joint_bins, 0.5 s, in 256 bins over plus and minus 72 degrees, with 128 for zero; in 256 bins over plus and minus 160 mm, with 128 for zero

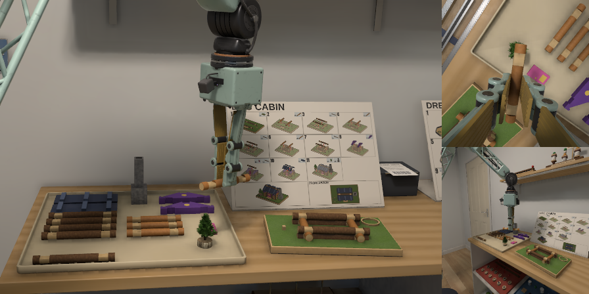R joints 47 26 107 1 48 15, 510 -504 983, 0 2 -100, 89 47 1, 17. Torso joints 18. Base. Camera -664 -278 1355, 95 -17 -25, -17 -98 3

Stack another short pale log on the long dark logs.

139 140 104 128 141 80 15 128 128 128 128
